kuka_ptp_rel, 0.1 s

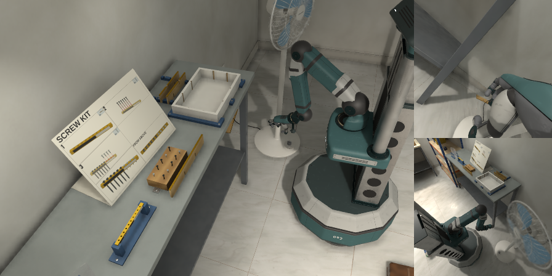R joints 22 53 143 -63 -4, 417 -129 421, 15 -11 -98, 94 -31 18, 32, tips 16 15 108, 16 79 109, 6 43 74. Torso joints 300. Base. Camera 205 1361 1837, 29 -65 -70, -94 -33 -8

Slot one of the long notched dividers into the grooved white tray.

PTP_REL {A1 0.00, A2 -0.12, A3 0.01, A4 0.11, A5 0.00}
GRIP(31.6)
SET_torso({t1 -7.9})
